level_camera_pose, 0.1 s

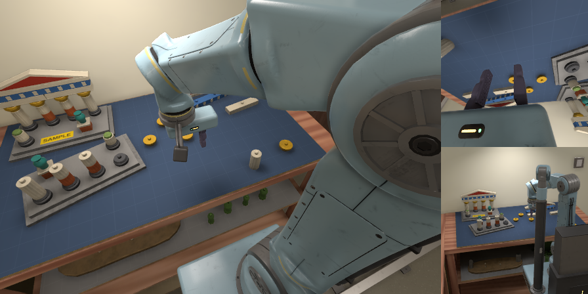R -84 367 321, 0 100 0, -92 0 -38, 40. Base. Camera 505, 0 75 66, 100 0 0
R479592330500600500408500462040 B500500500

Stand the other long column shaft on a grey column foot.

R491593333500600500408500462040
